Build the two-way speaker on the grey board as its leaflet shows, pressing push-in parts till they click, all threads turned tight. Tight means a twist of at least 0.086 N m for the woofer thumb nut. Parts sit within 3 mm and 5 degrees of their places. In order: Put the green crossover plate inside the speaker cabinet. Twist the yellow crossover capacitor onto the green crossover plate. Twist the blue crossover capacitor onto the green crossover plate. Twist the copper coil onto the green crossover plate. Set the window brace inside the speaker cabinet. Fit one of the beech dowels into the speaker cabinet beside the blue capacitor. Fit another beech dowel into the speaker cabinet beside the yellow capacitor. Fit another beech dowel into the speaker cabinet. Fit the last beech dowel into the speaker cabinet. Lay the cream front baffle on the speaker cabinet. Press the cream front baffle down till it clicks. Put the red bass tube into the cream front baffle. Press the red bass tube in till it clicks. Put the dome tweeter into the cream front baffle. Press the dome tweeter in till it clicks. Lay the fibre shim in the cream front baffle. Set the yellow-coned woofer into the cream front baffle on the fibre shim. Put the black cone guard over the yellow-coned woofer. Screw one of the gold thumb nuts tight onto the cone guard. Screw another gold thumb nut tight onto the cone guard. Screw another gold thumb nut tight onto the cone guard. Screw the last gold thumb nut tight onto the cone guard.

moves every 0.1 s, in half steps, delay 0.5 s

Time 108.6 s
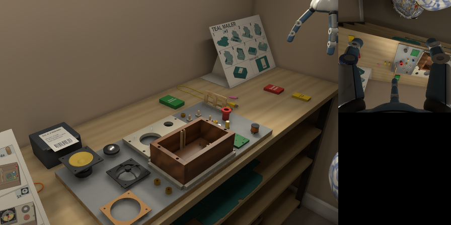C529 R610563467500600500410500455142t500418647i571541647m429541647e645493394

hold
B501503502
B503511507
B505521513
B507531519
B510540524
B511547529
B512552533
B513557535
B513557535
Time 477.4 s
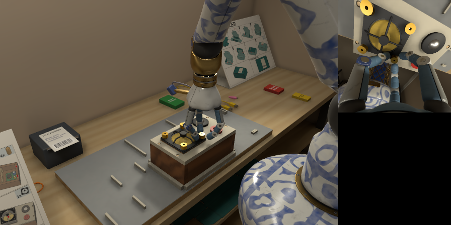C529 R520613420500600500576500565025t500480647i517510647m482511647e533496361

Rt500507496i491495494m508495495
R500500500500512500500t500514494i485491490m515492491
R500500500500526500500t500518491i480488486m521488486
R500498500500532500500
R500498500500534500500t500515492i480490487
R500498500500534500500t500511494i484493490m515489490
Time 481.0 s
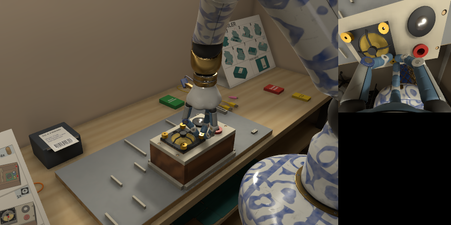C529 R521613421500600500600500502009t500486646i508505645m490511646e527501356

hold
hold
hold
R499498496500490500500t500514493i488497494m514479487
R499498496500478500500t500507497i494500498m507492496
R499498496500474500500t500499500i499500500m499500500
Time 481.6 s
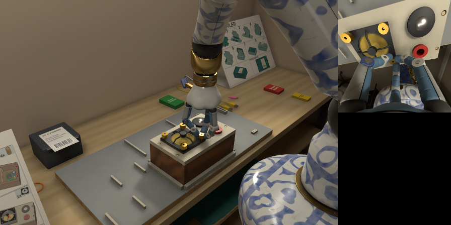C529 R521613422500600500600500502009t500486646i507505645m489511646e527501357

R499498496500476500500i500501500
R501500498500486500500t500498500i501501499m499500500
R501500498500494500500t500498500i501501499m498500500
Rt500497500i502502499m497501500
Rt500497499
Rt500498499
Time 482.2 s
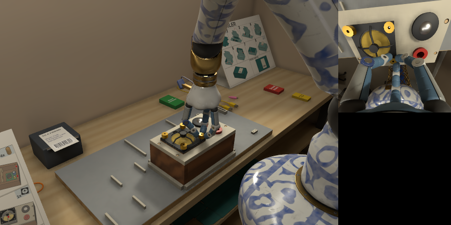C529 R520613421500600500598500519013t500485647i509506646m488512647e529499358

R500496500t500501500
R500488500t500501501i503501501m499499500
R500478500t500498501i506503502m497499500
R500464502i506503501m497499500
R500458500t500496500i507503501m495500500
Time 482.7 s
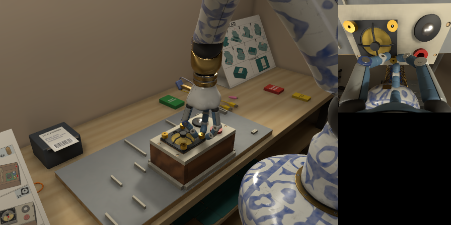C529 R521613421500600500598500522019t500481646i511508645m486513647e529499358

R500460500t500496500
R500464500i505502501m496501500
R500462500t500496500i504502500m496501500
R500462500t500496500i504502500m496502500
R500464500t500495500i504502500m496502500
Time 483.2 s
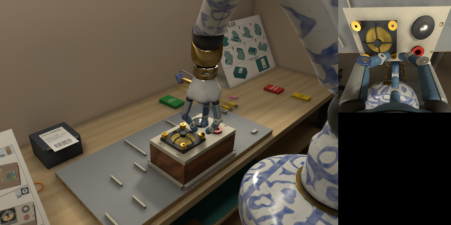C529 R521607421500600501598500522025t500479647i516510646m483512647e532497356

R500464500i503502500
R500464500t500496500i504502500m496502500
R500466500t500497500i504502500
R500470500t500496500i504502500m496502500
R500476500i503502500m497502500
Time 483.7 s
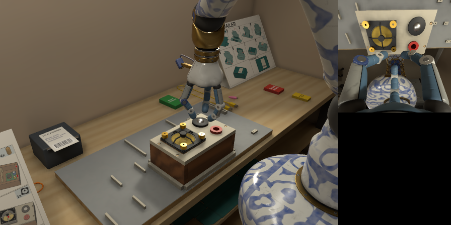C529 R521596421500600501598500522037t500473647i523513647m477513647e538493352

R500484500
R500492500
R499496502
hold
R500500500
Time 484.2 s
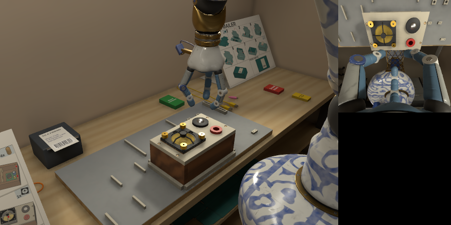C529 R521587421500600501598500522049t500468647i528516647m472516647e542491350

hold
hold
hold
hold
hold
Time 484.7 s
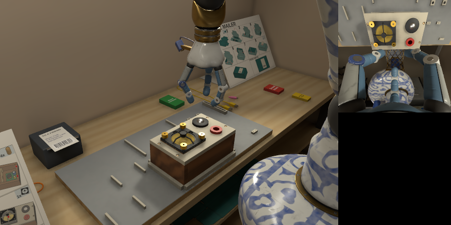C529 R521586421500600500598499522052t500466647i529517647m471517647e543490349

hold
hold
hold
hold
hold
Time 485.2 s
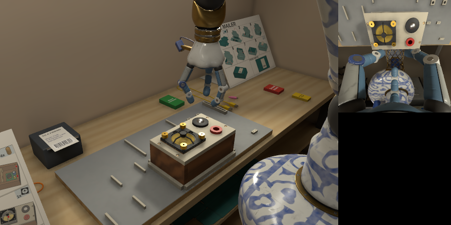C529 R521586421500600500598499522052t500466647i529517647m471517647e543490349

hold
hold
hold
hold
hold
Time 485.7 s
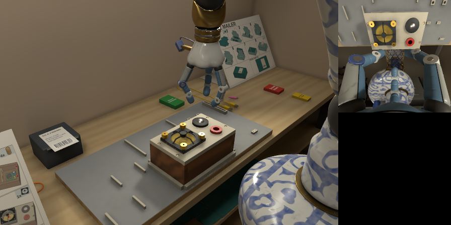C529 R521586421500600500598499522052t500466647i529517647m471517647e543490349

done
